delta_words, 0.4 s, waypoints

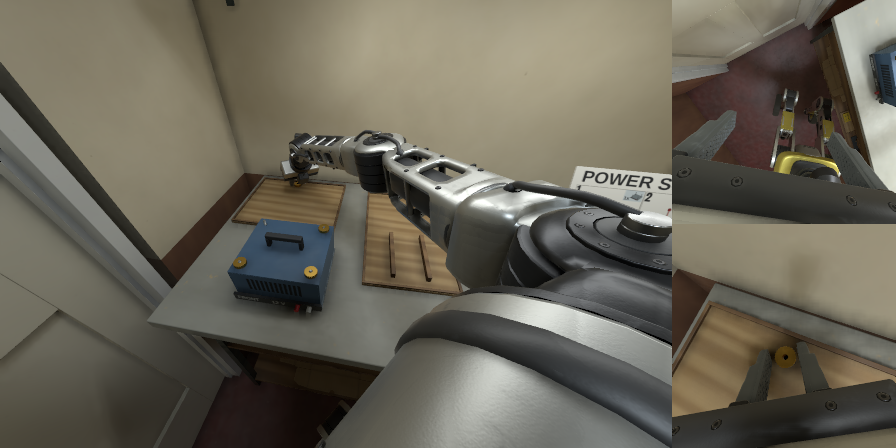R -136 419 694, -24 81 54, 91 0 41, 32. L -305 84 -35, 0 100 0, 74 0 67, 110. Base. Head -42 42. Camera 450, 0 67 74, 100 0 0

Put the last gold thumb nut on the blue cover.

R down 4 L right 0 B500500500
